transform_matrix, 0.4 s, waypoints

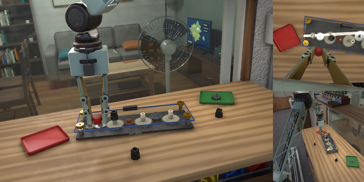R 593 741 98, 2 1 -100, -19 -98 -2, 34. Base. Camera -227 786 495, 91 -22 -36, -26 -96 -7
matrix: 0.982 -0.188 0.017 0.593 -0.188 -0.982 0.012 0.741 0.014 -0.015 -1.000 0.098; gripper: 0.034
base: 0.000 0.000 0.000

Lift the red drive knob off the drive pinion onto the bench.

matrix: 0.982 -0.188 0.001 0.532 -0.188 -0.982 -0.001 0.718 0.001 0.001 -1.000 0.056; gripper: 0.025
